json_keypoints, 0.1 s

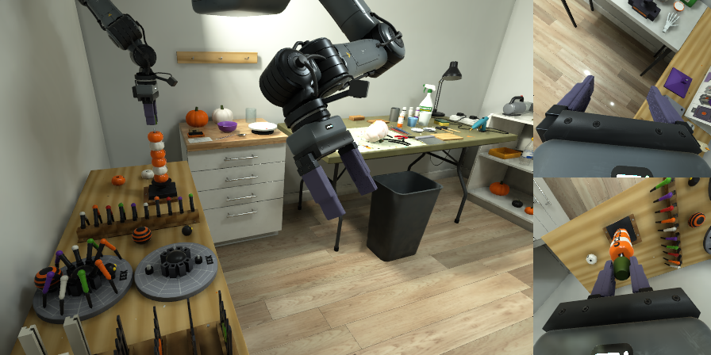R 235 -193 1039, 0 0 -100, 54 84 0, 28. L 236 631 1086, -9 64 -77, 99 14 0, 94. Base. Camera 592 852 1297, -59 -69 -42, -77 64 2
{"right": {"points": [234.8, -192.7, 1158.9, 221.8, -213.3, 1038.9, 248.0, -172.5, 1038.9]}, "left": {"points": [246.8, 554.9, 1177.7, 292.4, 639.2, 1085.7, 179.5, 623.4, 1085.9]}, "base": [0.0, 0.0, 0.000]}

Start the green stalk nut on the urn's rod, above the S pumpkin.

{"right": {"points": [232.6, -191.1, 1148.9, 222.4, -207.4, 1028.9, 243.3, -174.9, 1028.9]}, "left": {"points": [246.8, 554.8, 1177.8, 292.5, 639.0, 1085.8, 179.6, 623.3, 1086.0]}, "base": [-0.1, 0.0, 0.000]}
